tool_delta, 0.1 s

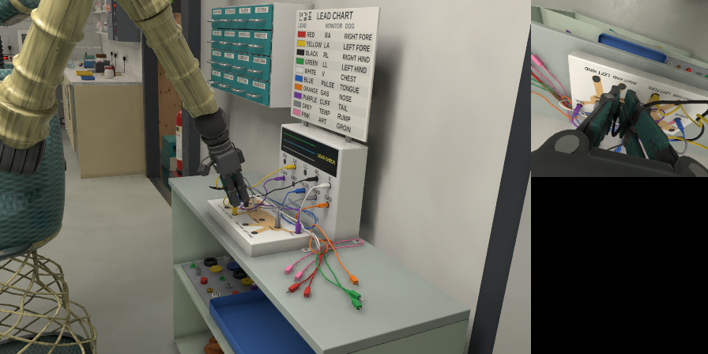R -56 441 1263, 33 93 14, -42 1 91, 11. Base. Camera 1328, 1 29 96, 100 -4 0

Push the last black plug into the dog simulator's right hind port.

R505501518500500500489
